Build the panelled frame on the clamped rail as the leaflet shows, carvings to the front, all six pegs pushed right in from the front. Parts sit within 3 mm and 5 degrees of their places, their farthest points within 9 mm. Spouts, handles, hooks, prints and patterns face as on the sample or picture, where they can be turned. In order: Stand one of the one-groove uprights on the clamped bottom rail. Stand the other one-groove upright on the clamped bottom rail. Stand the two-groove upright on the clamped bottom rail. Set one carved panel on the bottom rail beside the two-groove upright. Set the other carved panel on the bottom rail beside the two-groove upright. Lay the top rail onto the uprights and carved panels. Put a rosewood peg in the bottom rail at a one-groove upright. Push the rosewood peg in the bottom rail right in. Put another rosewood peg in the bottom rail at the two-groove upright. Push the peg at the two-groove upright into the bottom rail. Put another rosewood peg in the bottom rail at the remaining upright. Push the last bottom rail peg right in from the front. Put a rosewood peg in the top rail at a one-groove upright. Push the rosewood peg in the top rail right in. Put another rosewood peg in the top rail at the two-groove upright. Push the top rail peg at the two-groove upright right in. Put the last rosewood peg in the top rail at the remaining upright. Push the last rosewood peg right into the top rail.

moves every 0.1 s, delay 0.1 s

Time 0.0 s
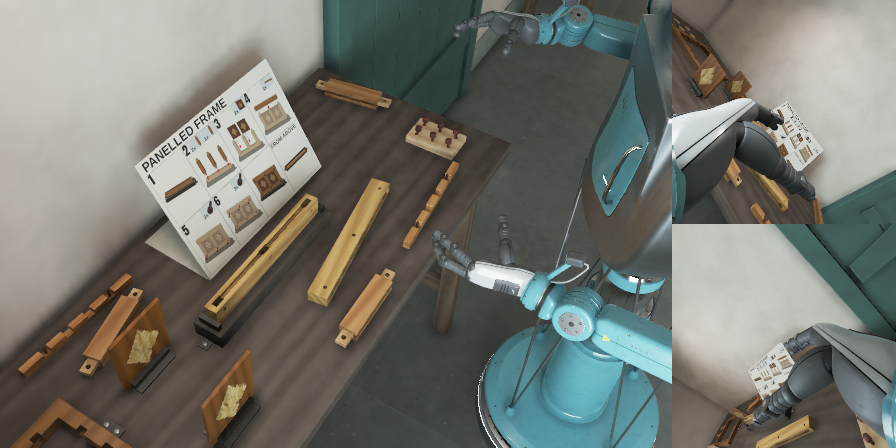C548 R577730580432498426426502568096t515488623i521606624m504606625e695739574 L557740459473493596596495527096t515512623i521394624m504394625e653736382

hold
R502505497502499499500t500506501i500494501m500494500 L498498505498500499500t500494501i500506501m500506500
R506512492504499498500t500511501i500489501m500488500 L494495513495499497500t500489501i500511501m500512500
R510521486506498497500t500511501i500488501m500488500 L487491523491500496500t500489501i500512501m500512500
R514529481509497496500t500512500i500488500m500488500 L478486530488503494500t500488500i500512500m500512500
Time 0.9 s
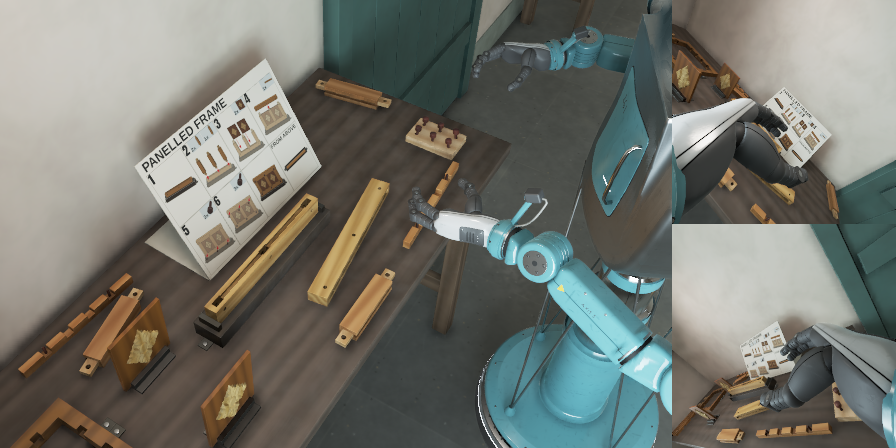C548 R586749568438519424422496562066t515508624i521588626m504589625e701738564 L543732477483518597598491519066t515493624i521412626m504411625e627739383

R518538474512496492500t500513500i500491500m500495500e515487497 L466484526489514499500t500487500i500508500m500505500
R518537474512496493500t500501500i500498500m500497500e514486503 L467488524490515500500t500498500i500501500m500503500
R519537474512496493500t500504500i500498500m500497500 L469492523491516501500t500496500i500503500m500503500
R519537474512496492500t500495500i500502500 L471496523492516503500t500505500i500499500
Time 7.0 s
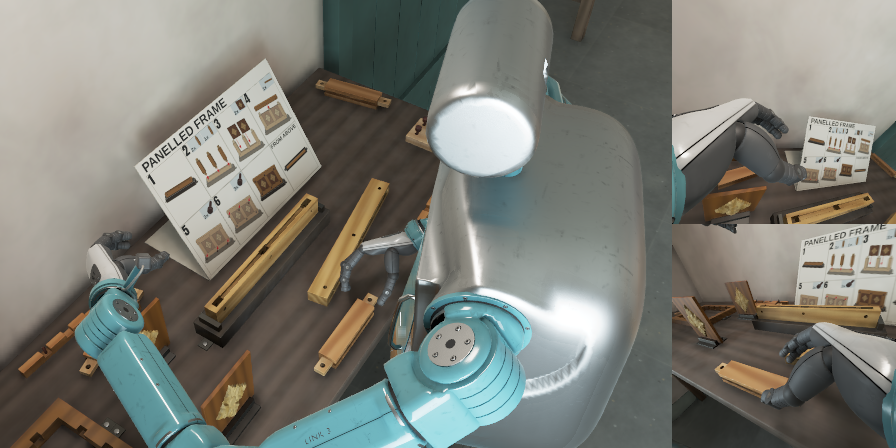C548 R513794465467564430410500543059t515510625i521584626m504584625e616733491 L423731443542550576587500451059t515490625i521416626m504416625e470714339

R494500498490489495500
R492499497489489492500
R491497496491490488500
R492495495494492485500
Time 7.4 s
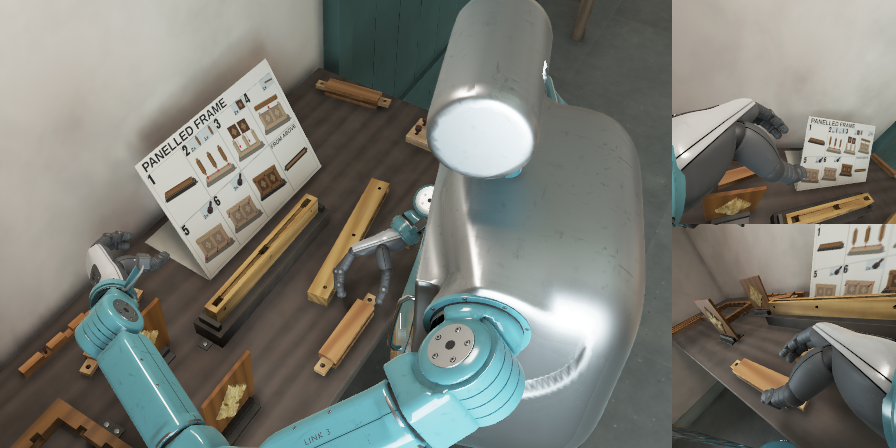C548 R511794464483554418405511528059t515510625i521584626m504584625e607735505 L423731443542550575587500451059t515490625i521416626m504416625e470714339

R493494494497495483500
R493493493500498482500
R494493492504501482500
R494493491507504484500
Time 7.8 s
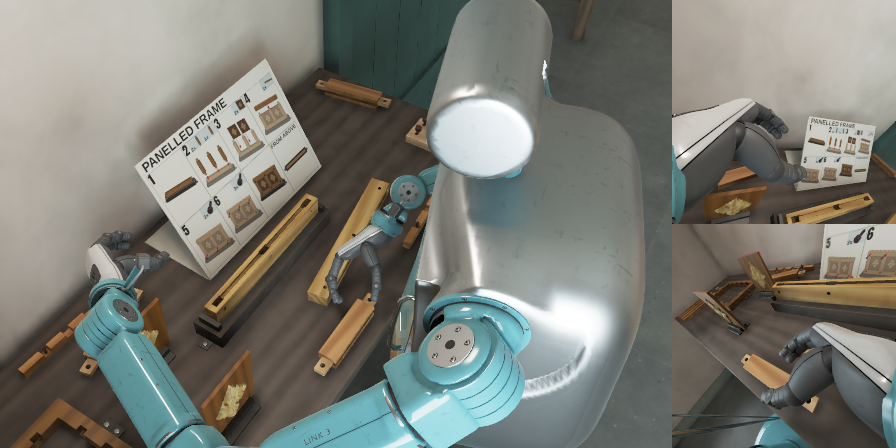C548 R509791462502551414408535519059t515510625i521584626m504584625e598737512 L422731443542550575587500451059t515490625i521416626m504416625e470714339

R495494490510507487500
R495496489512509491500
R496499489513510498500
R497502490513510506500
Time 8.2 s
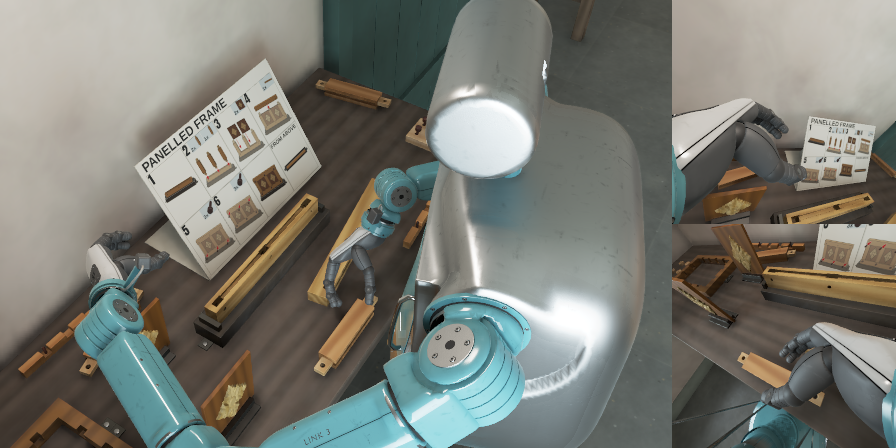C548 R507789458506561421419549532059t515510625i521584626m504584625e595742506 L422731443542550575587500451059t515490625i521416626m504416625e470714339

R499505491512508512500
R499506492510505515500
R500506494507503515500
R500506495505503513500
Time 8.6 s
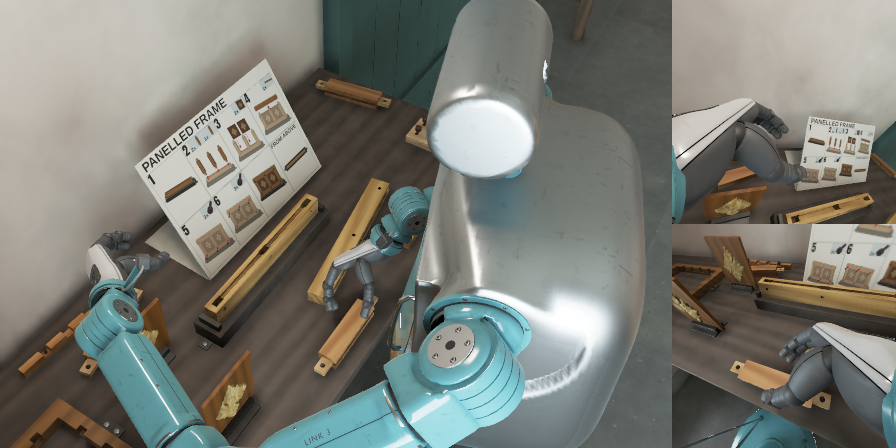C548 R505791454488573433418531548059t515510625i521584626m504584625e602744492 L423731443542550576587500451059t515490625i521416626m504416625e470714339

R500505497504502512500
R501504497503501511500
R501504498503501510500
R500504498503501510500
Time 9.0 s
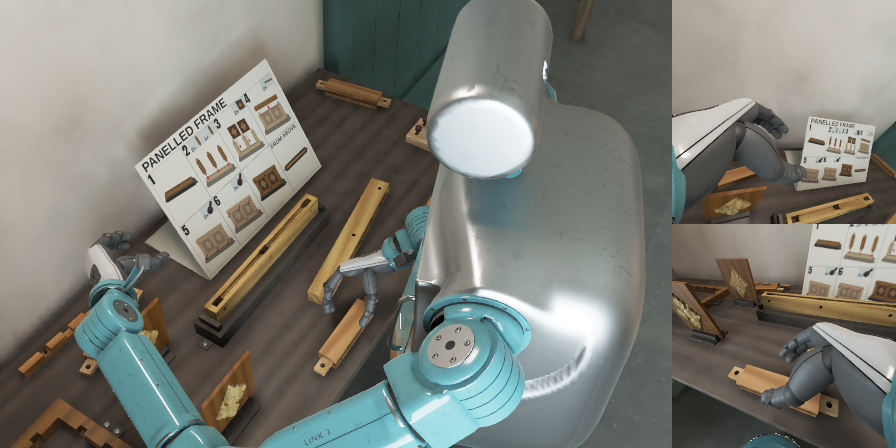C548 R505793453473574438416512552059t515510625i521584626m504584625e609741485 L422731443542550576587500451059t515490625i521416626m504416625e470714339

R500504497503501510500
R501504497502501509500
R501502498501501506500
hold
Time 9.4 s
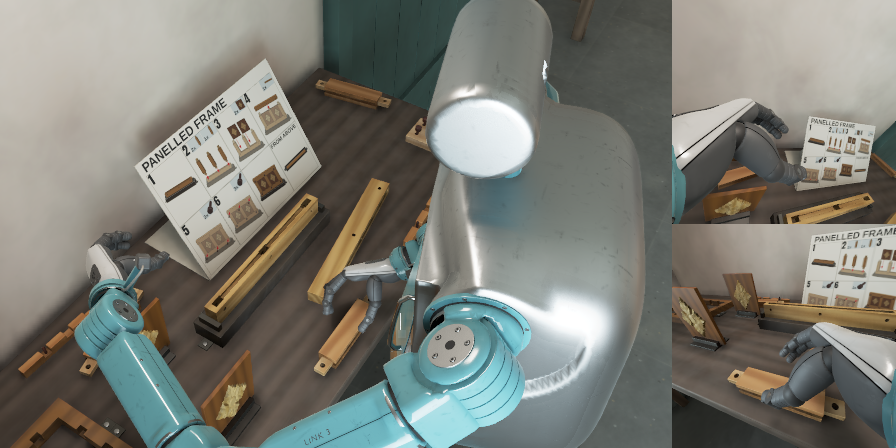C548 R504795452462572442416498554059t515510625i521584626m504584625e611740480 L422731443542550576587500451059t515490625i521416626m504416625e470714339

hold
hold
R498507499t500505500i500496500m500495500
R497515497500500501500
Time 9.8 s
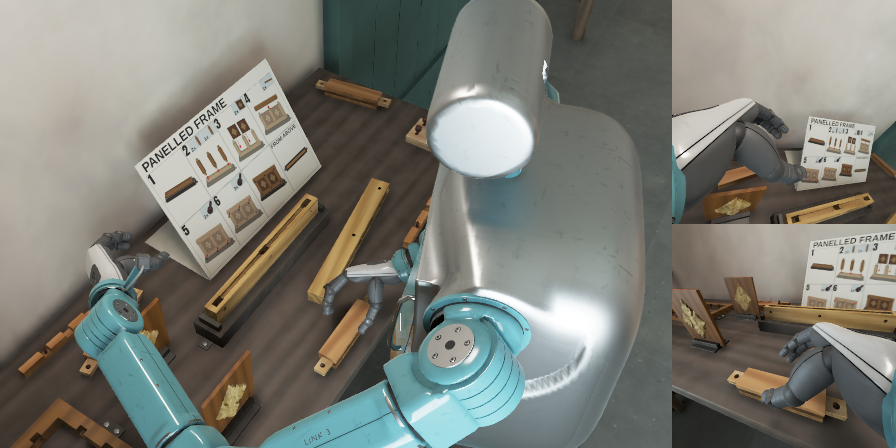C548 R504795452460571442416496554059t515510625i521584626m504584625e612739479 L422731443542550576587500451059t515490625i521416626m504416625e470714339

R497519497i500496500m500495500
R498519498t500503500m500499500
R499517498t500510499i500494499m500497499
R499514499t500499500i500495500m500495500
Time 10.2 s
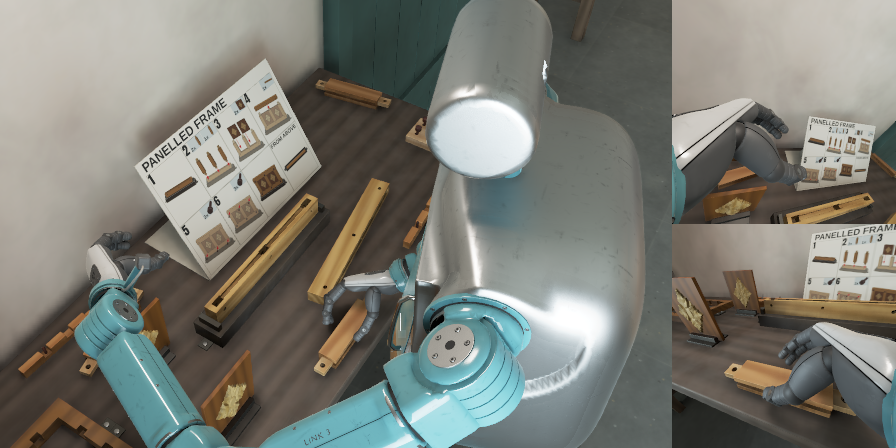C548 R503802451459571442416495554050t515514625i521580626m504579625e609742477 L422731443542550576587500451059t515490625i521416626m504416625e470714339

R499508500i500495500
Ri500495500m500496500
Ri500495500m500496500
Ri500495500m499496500
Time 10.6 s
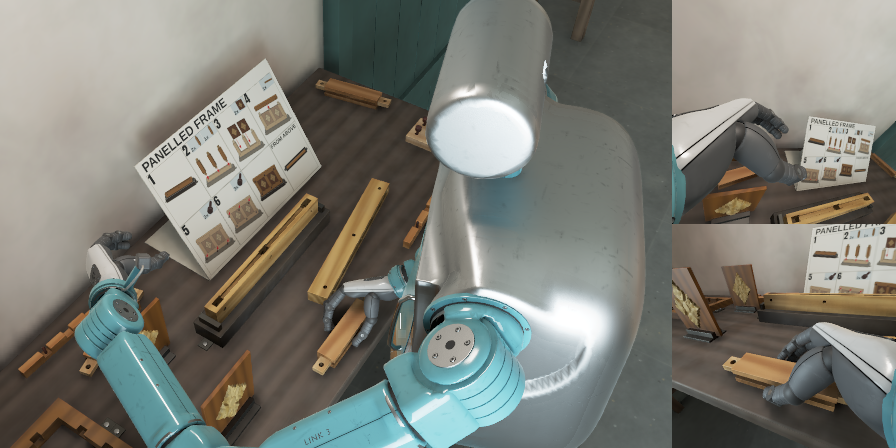C548 R503805450459570442416495554045t515514625i521573625m505575625e607743477 L422731443542550576587500451059t515490625i521416626m504416625e470714339

Ri500495500m499496500
Ri500495500m499495500
Ri500495500m500495500
Ri500495500m500495500
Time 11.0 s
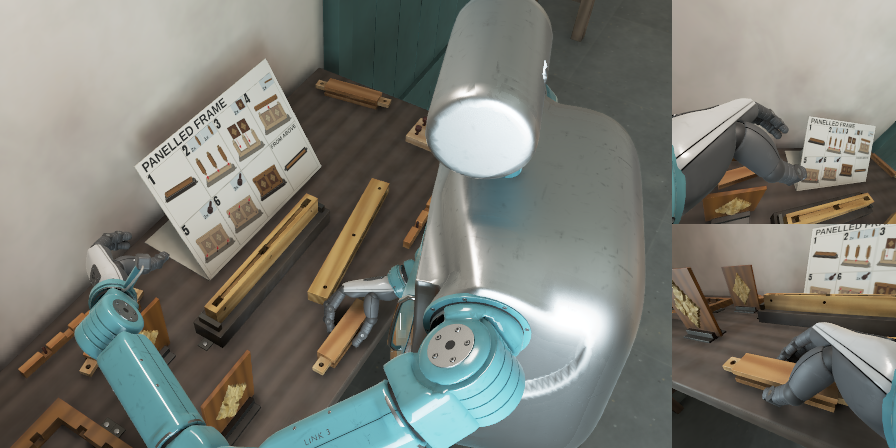C548 R503805450458570442416495554041t515513625i521567625m504573625e607743477 L422731443542550576587500451059t515490625i521416626m504416625e470714339

Ri500500499m500495500
Ri500501500m500495500
Rm499495500
Rm499495500
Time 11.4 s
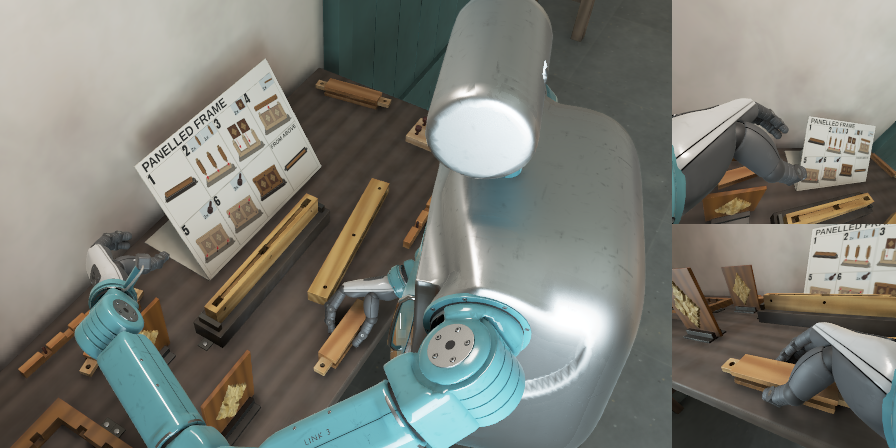C548 R503805450458570442416495554039t515513625i521565625m505569625e607743477 L423731443542550576587500451059t515490625i521416626m504416625e470714339

Rm499494500
hold
Rm500494500
Rm500494500
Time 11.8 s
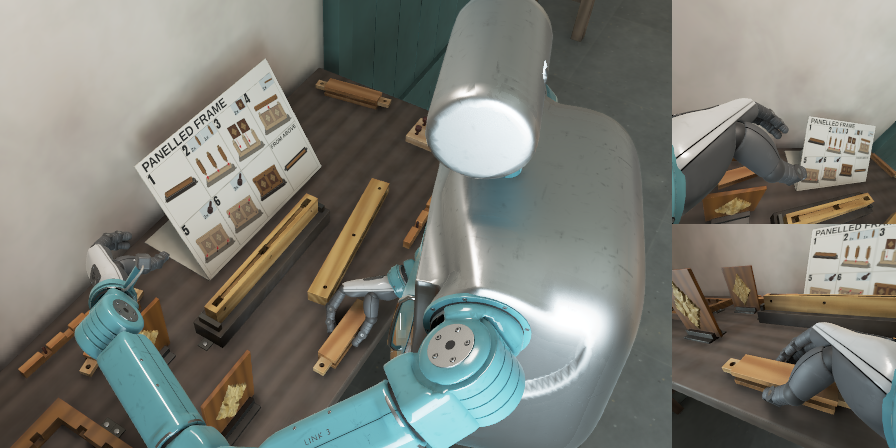C548 R503805450458570442416494554037t515513625i521566626m504565626e607743477 L422731443542550576587500451059t515490625i521416626m504416625e470714339

R502502499m500493500
R502493499t500509499i500495499m500497498
R502484498500499499500t501518497i500490497m500495497
R496481496503495501500t502524496i499487496m500494496
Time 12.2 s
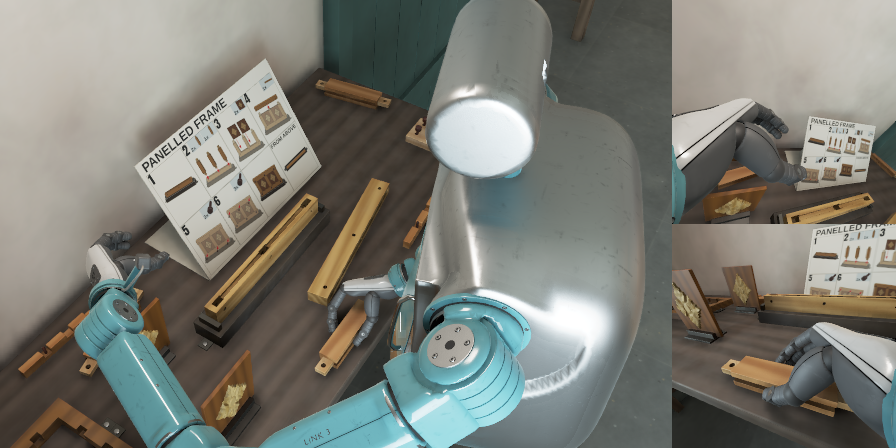C548 R503803450459571442416495554034t515514624i521564625m504562626e608743477 L422731443542550576587500451059t515490625i521416626m504416625e470714339

R491486494507491503500t501518497i499491497m500494497
R484488493510489504500t501518497i500490497m500493497
R481489492512487505500t501520496i500489496
R477487492512487505500t502523496i500487496m501492497
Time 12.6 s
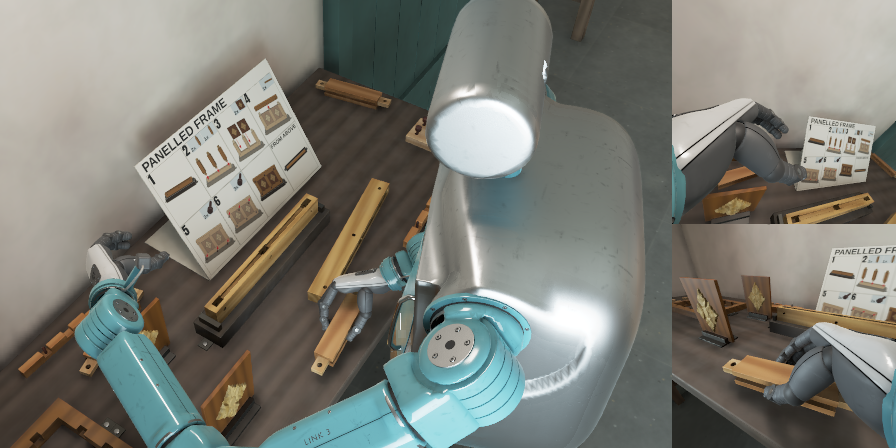C548 R498797448463575446410486541032t515516624i521564625m504562626e606744481 L422731443542550576587500451059t515490625i521416626m504416625e470714339

R476486494513487505500t502524495
R474484495513487506500e469509525
R473484495513487506500t502523495i499486495m500491496
R473483496513488505500
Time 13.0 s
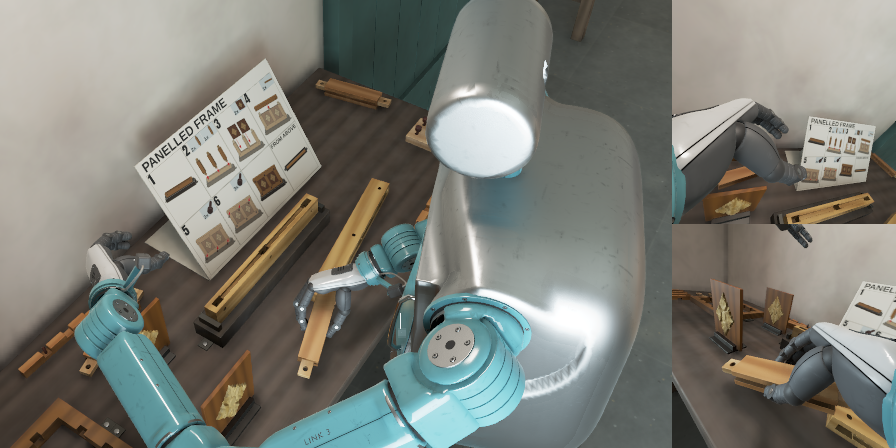C548 R488792446467582454406473519031t515517624i522564625m505563626e595748490 L422731443542550575587500451059t515490625i521416626m504416625e470714339

R473483496514488505500
R473483496514488506500
R473483496514488506500
R473483497514488505500
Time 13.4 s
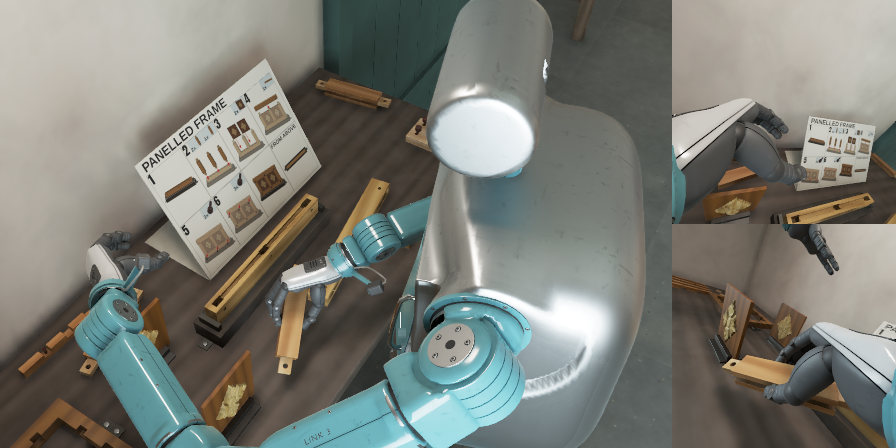C548 R476785444467588466407464496031t515517624i521563625m504562626e579751498 L422731443542550576587500451059t515490625i521416626m504416625e470714339

R473482497515489505500
R475483498515489505500
R476483499515489506500
R476483500515490506500
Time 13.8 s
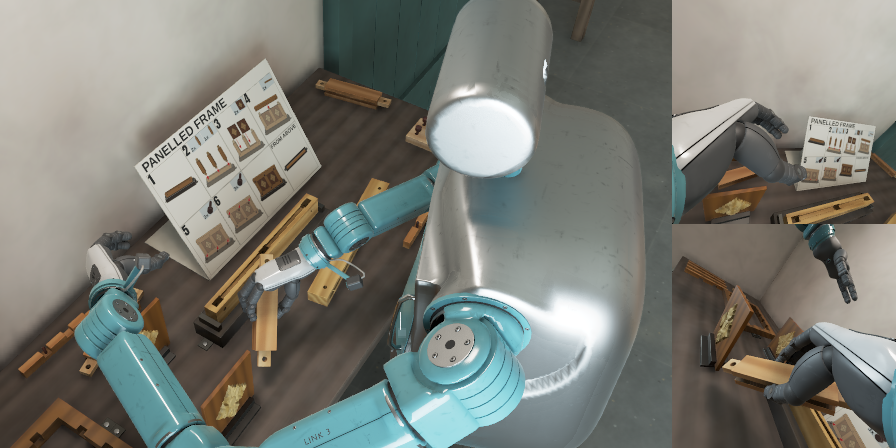C548 R465778444465592481412461472031t515517624i521563625m504562626e562750504 L422731443542550576587500451059t515490625i521416626m504416625e470714339

R477483500515490505500
R479484501515490505500
R480484503515490505500
R482484504515491505500
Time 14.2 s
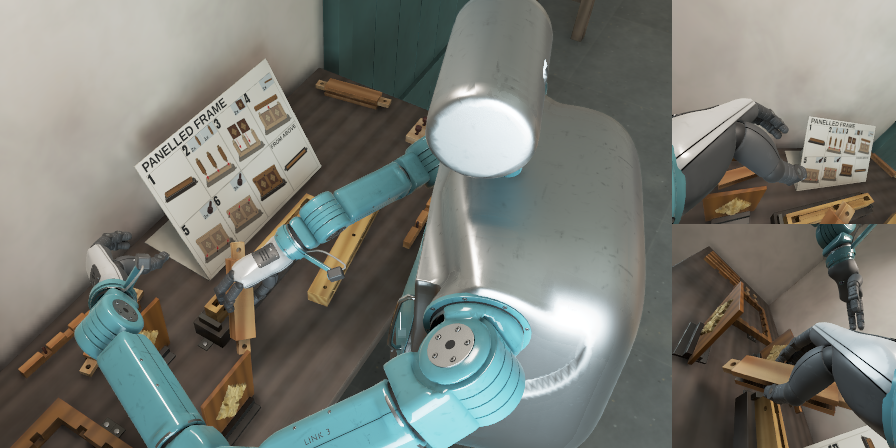C548 R456771445460591496421463451031t515517624i521563625m504562626e548746508 L422731443542550576587500451059t515490625i521416626m504416625e470714339

R483485505516491505500
R484486506516491505500
R486487507516491505500
R489488509517491505500
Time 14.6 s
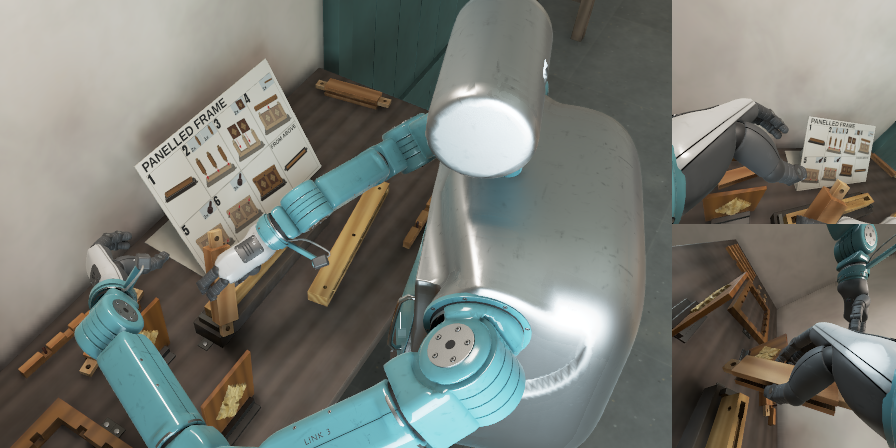C548 R448765448453588511431471433031t515517624i521563625m504562626e537740512 L422731443542550576587500451059t515490625i521416626m504416625e470714339

R491489510517492505500
R493491511517492504500
R495493510517492504500
R498495511516493504500
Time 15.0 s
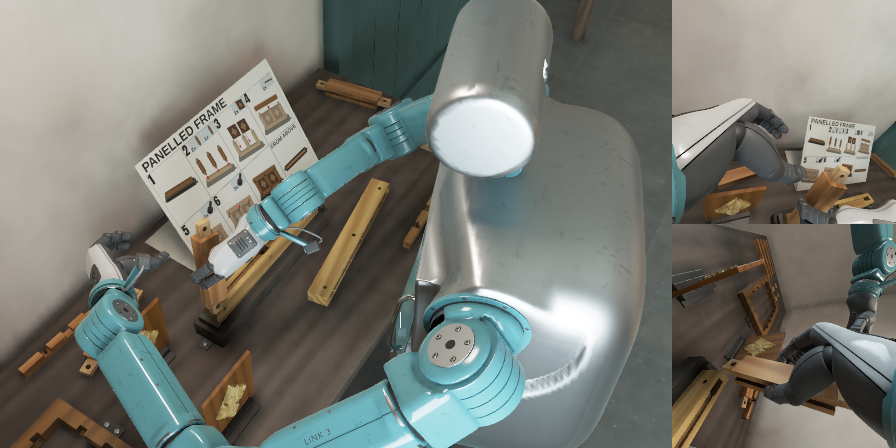C548 R444761453445579526442486420031t515517624i521563625m504562626e530734515 L422731443542550576587500451059t515490625i521416626m504416625e470714339

R501498510514494503500
R502505507510496502500
R502509504506498502500
R501507502503499501500
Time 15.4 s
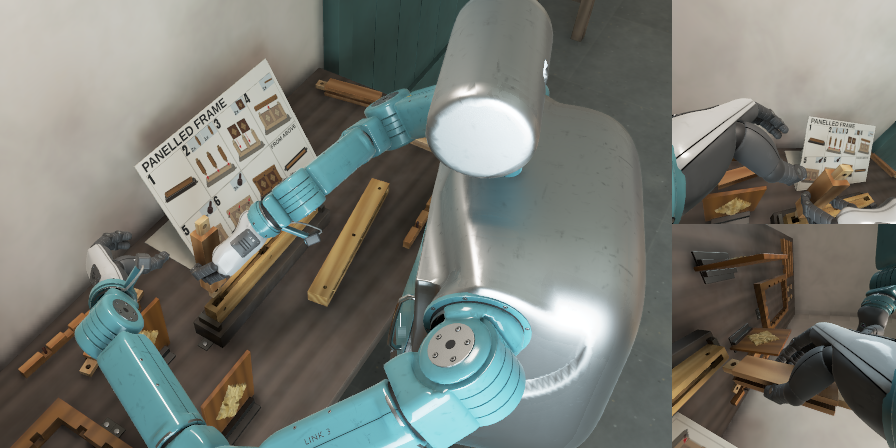C548 R444761457440571535448499414031t515517624i521563625m504562626e528730518 L422731443542550576587500451059t515490625i521416626m504416625e470714339

hold
R500500500
hold
L502500501
R500501499500498500500 L509498509501501499500
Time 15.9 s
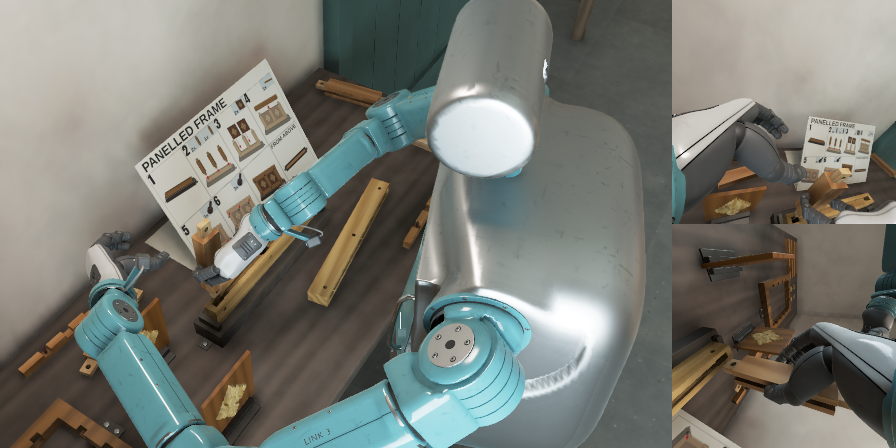C548 R444762457439570536449500414031t515517624i521563625m504562626e529731518 L423731443542550576587500451059t515490625i521416626m504416625e470714339

R501503498500497499500 L517497518503502498500
R501503498500496499500 L526495527504502498500
R501503498500496500500 L533495533505503497500
R501504498500496500500 L537494536508505494500
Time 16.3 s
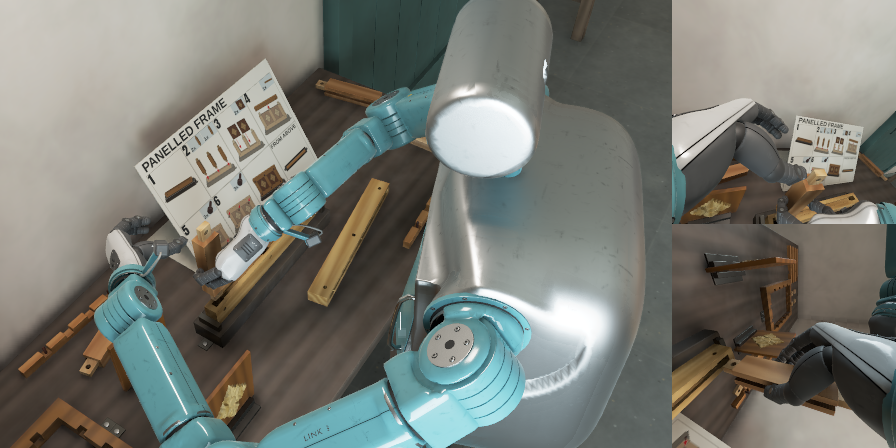C548 R444763457438571533453500412031t515517624i521563625m504562626e529730518 L431729451545546576586500449059t515490625i521416626m504416625e470715341

R502505498500496499500 L537495536510506492500
R501504499 L533498535512506490500
R500505499500499500500 L530503534514505489500
R500506499 L529510536514503491500e518527530
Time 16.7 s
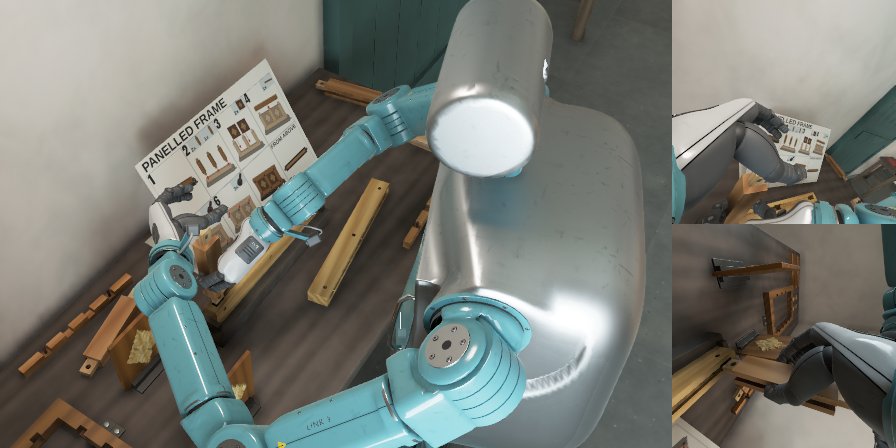C548 R445765456437571531457501410031t515517624i521563625m504562626e529730519 L446727466557527578581497442059t515490625i521416626m504416625e472722350

R501505499 L527514536512500493500e520526530
L519516526508499496500
L510517513506499498500
L503511503
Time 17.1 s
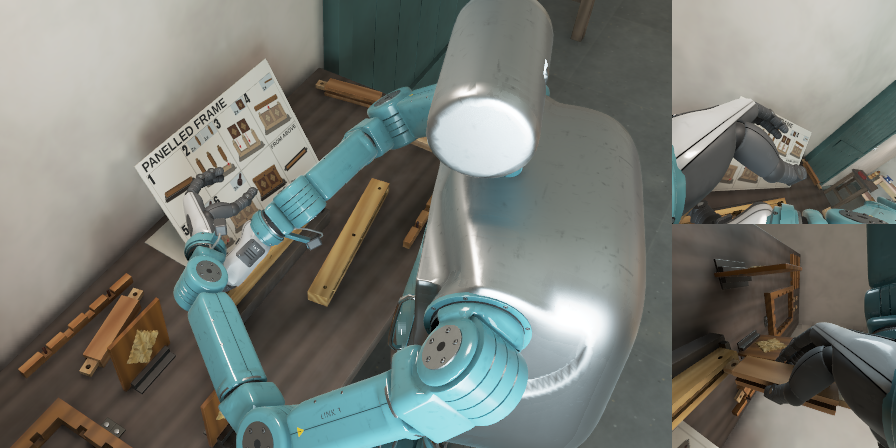C548 R445767456437571531457501410031t515517624i521563625m504562625e529731519 L456732479559510580580499441059t515490625i521416626m504416625e480733361

L501504500
hold
hold
R499501501 L499506500
L500511500
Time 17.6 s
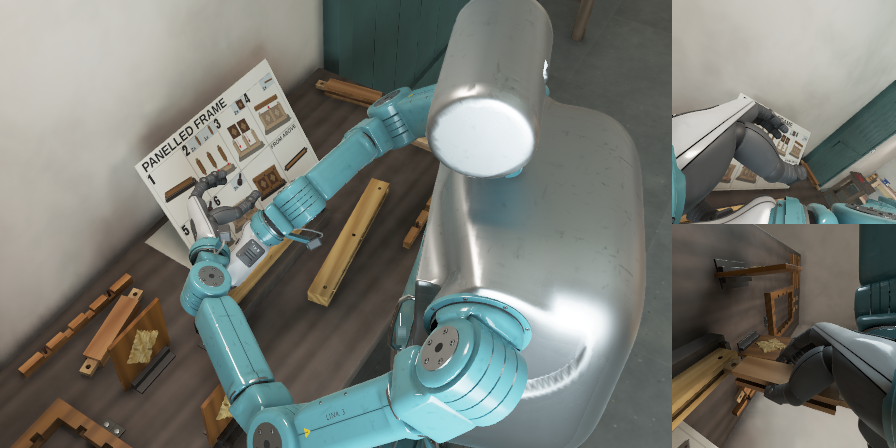C548 R445767455437571531457501410031t515517624i521563625m504562625e529731519 L457734479559508580581500441059t515490625i521416626m504416625e484736363

Rt503523495 L500513500
R500501501 L501514500
R500505501 L500517500
R500508500 L500520499
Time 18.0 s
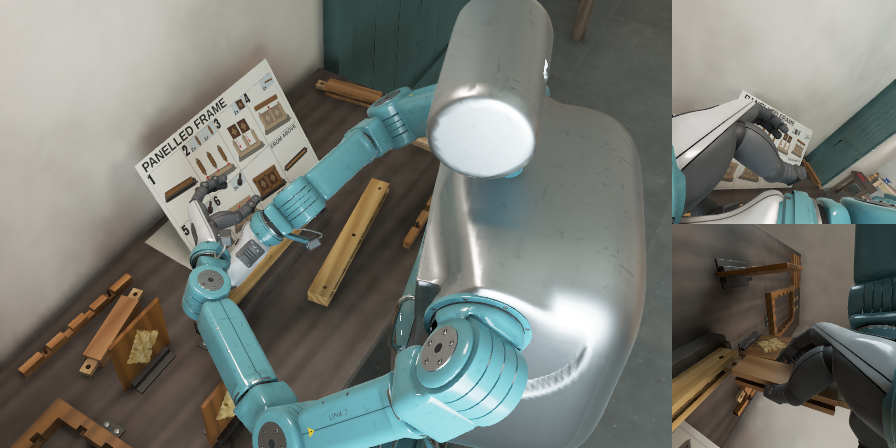C548 R445767456437571531457501410031t516517624i521564625m504562626e530731519 L457737479559510580581501441059t515490625i521416626m504416625e485737365

R500510500 L500520499
R500510500 L501519498
R500510500 L501519499
R500510500 L501519499
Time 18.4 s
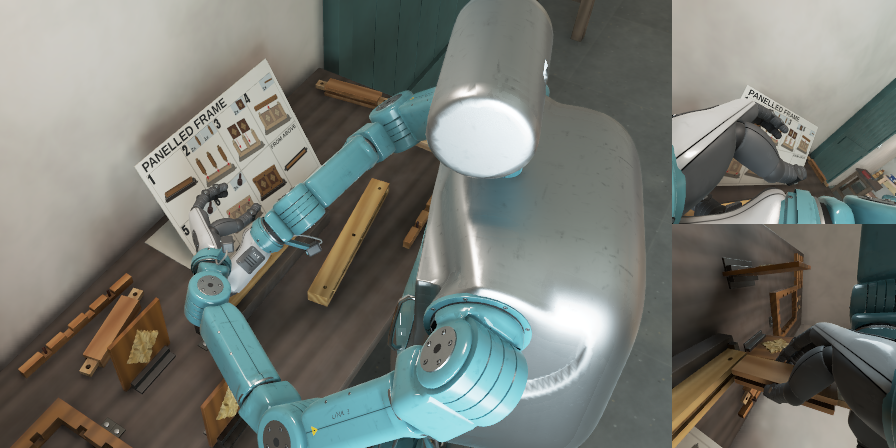C548 R445772456437571531457501410031t516517624i521564625m504563626e531732518 L456743479558512580581501441059t515490625i521416626m504416625e487738366

R500508500 L502517499
hold
L501515499
R500507501
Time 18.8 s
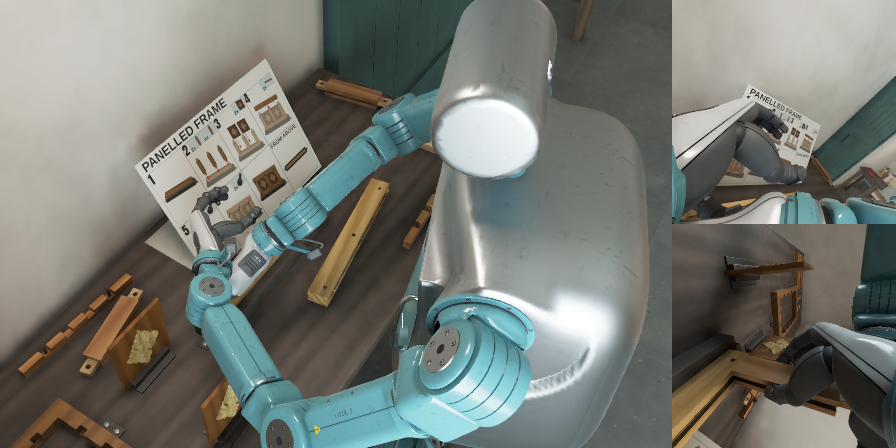C548 R445773456436570531457500410031t515517624i521564625m504562625e531733517 L456744479558515580581502442059t515490625i521416626m504416625e487738366

L502512499
R500504500500499499500 L501503499
R499502500501499499500 L501490498
R499501499501499499500 L499475497504498495500e493495490
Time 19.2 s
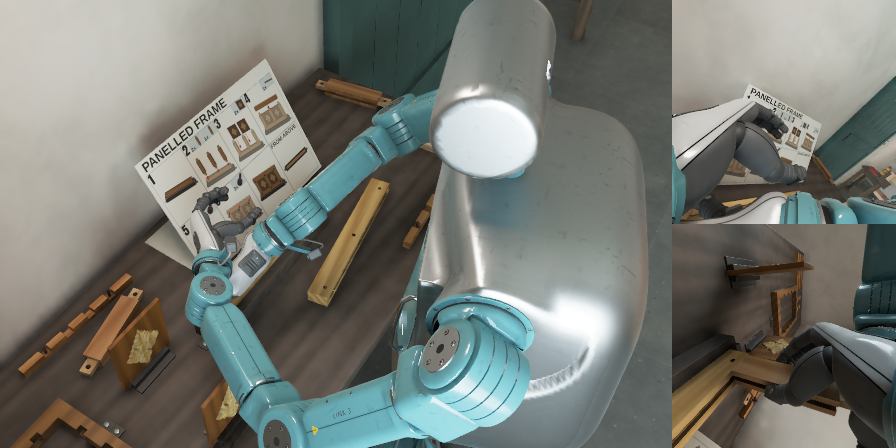C548 R445773456436570531457500410031t515517624i521564625m504562625e531733517 L456745479558516580581501441059t515490625i521416626m504416625e486738366

Rt502518497i499490497m500494498 L495461494502496497500e479481479
Rt500506499i500497499m500498499e497496502 L487457484498493500500e469467469
Rt499500500i500501500m500501500 L478460475495491502500e469460464
Rt500499500i500501500m500502500 L471464468493491503500
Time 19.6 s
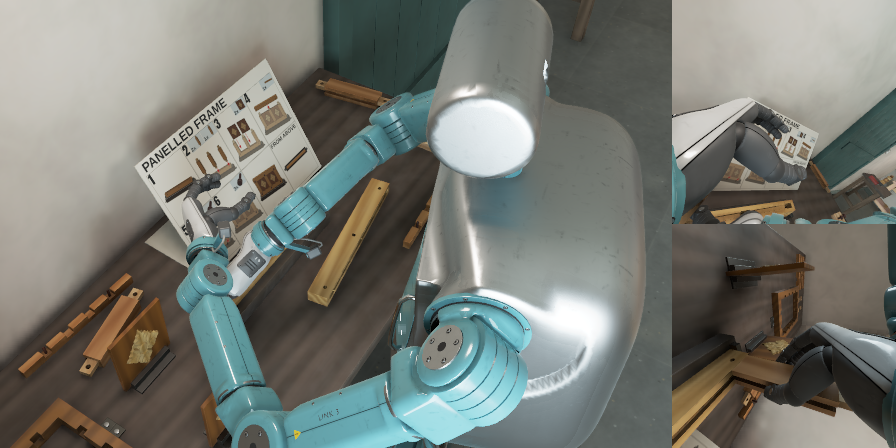C548 R445773455436571531458502409032t515516624i521564625m504562625e530732518 L453731476553516583584499446059t515490625i521416626m504416625e477729357

Rt500499500i500502500m500502500 L469468466493492502500
R500500500t500499500i500503500m500503500 L467471465493492502500
R502499499t500496500i500508500m500507500 L466472465493491503500
R509497494t501491500i500515500m500515500 L466471466492491503500
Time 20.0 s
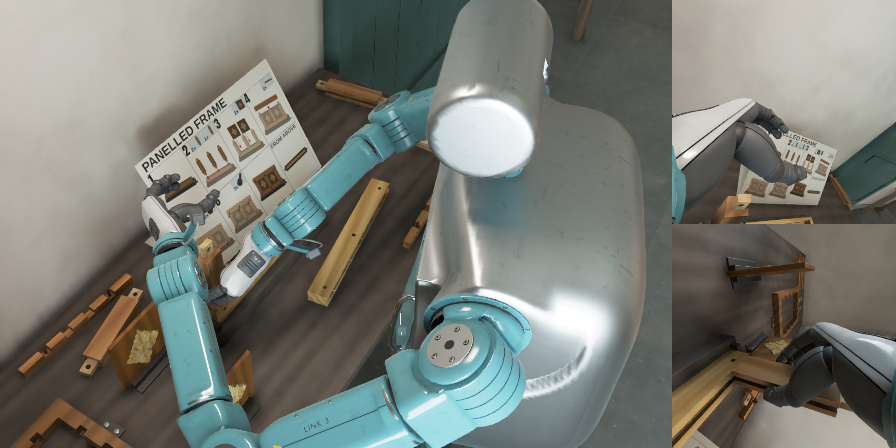C548 R445774455436571531458502409037t514513624i521566625m504565625e530732518 L440718462541527587591497458059t515490625i521416626m504416625e470717344

R516494490499500499500t501490500i500515500m500515500 L467471466492491503500
R517491488496501497500t500495500i500511500m500513500 L468469467492491503500
R514489489492502495500t500501500 L468469467492491503500
R508483490488503493500t500504500 L469469469492491503500e495471487
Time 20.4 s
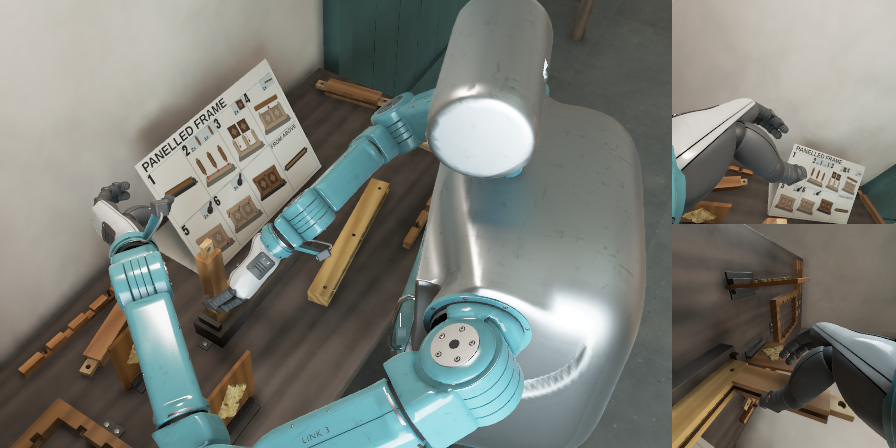C548 R450771452438573530457500410063t515504624i521582625m504581626e532733518 L425706448528538588596498471059t515490625i521416626m504416625e468707336

R503477492486505491500t500504500 L472471472493492503500
R497471492485506490500 L478476478494494503500
R492468491485506490500 L484484484496495502500
R486465493485507491500 L492491492
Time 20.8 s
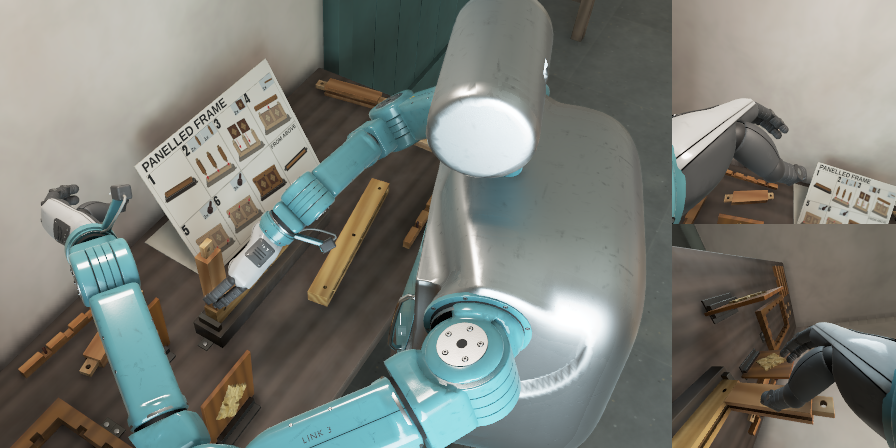C548 R452762447449584518451488414061t515508624i521584625m504584626e530731518 L413694436516548586598499482059t515490625i521416626m504416625e466696332

R482464495486508491500 L497497498499499500500
R479464496487509491500 L500500500
R476464497487509491500
R473467498487510491500
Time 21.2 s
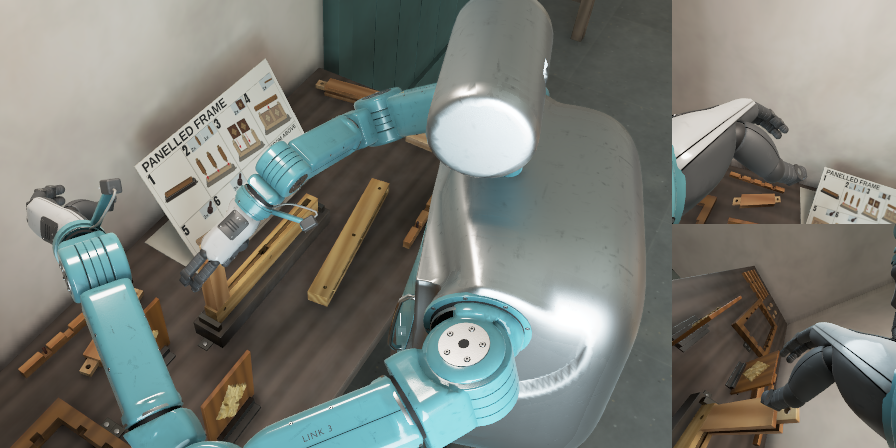C548 R446748444462592505439479424061t515509624i521584625m504584626e521727516 L411692434514550585599500484059t515490625i521416626m504416625e465694332

R471470500487510492500
R469474502488511492500
R467478503488511492500
R466483504488512492500
